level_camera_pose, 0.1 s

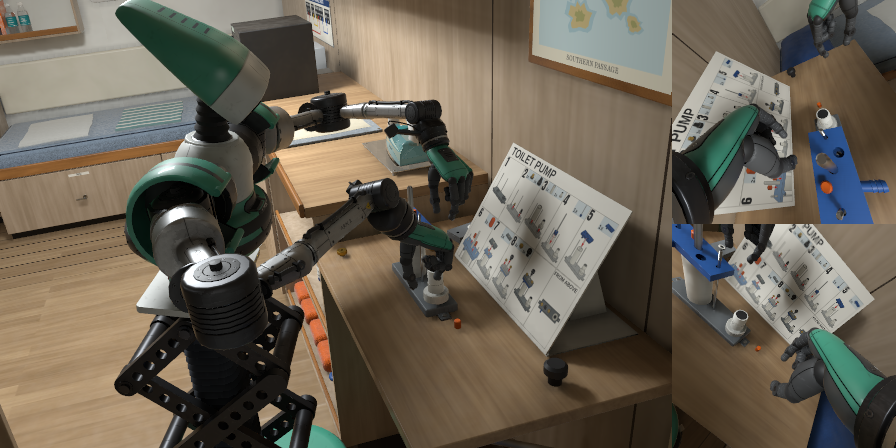R 105 590 997, -2 100 2, 89 1 45, 22, tips 15 21 125, 15 72 126, 6 44 74, -10 40 66, -21 39 59. L 178 574 1244, -10 99 -7, -54 0 84, 18, tips 15 -24 124, 15 -70 126, 7 -43 74, -10 -40 66, -21 -39 59. Base. Camera 1550, -4 42 91, 100 10 0
R526647499498600502589501545022t500500500i500500500m500500500r500500500l500500500 L545643561490599493446500584018t500500500i500500500m500500500r500500500l500500500 B500500500

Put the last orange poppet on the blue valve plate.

R534659506499600502594500534014t500502500i499498500m501500500r499500500l501500500 L546649575493600496445500584019r500500499
